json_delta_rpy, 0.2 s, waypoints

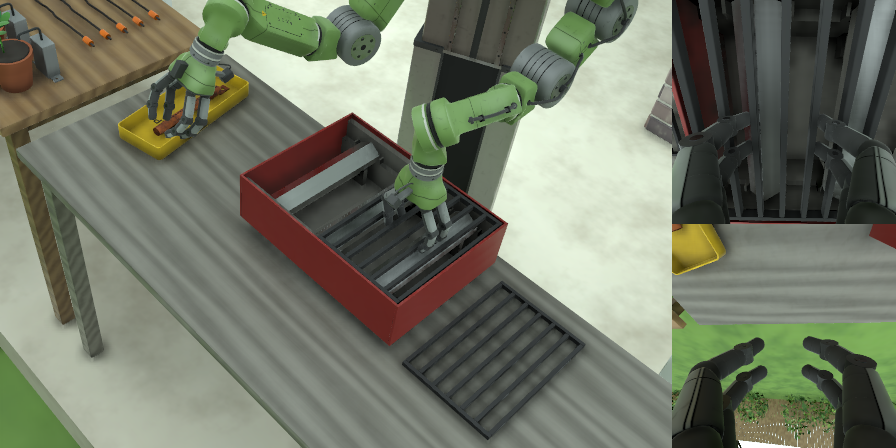R 450 -472 231, 42 -31 -86, 47 88 -9, 42, tips 19 -29 146, 18 29 146, -18 29 146, -18 -28 146. L 429 31 151, 2 0 -100, -41 -91 0, 69, tips 18 42 146, 18 -43 147, -18 -42 147, -18 42 147. Base. Camera 1490 209 1263, -66 -20 -73, -37 92 8

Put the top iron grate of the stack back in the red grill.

{"right": {"position": {"x": 0.6, "y": 0.2, "z": -0.1}, "grip": 0.34, "thumb": {"thumb_x": 0.0, "thumb_y": -0.2, "thumb_z": 0.0}, "index": {"index_x": 0.0, "index_y": 0.8, "index_z": -0.2}, "middle": {"middle_x": 0.0, "middle_y": 0.9, "middle_z": -0.3}, "ring": {"ring_x": 0.0, "ring_y": -0.8, "ring_z": -0.1}}, "left": {"position": {"x": -0.6, "y": 1.1, "z": -1.8}, "rotation": {"roll": 0.0, "pitch": 0.1, "yaw": 0.0}, "grip": 0.56, "thumb": {"thumb_x": 0.0, "thumb_y": 0.5, "thumb_z": -0.1}, "index": {"index_x": 0.0, "index_y": -0.4, "index_z": -0.3}, "middle": {"middle_x": 0.0, "middle_y": -0.4, "middle_z": -0.2}, "ring": {"ring_x": 0.0, "ring_y": 1.1, "ring_z": 0.0}}}
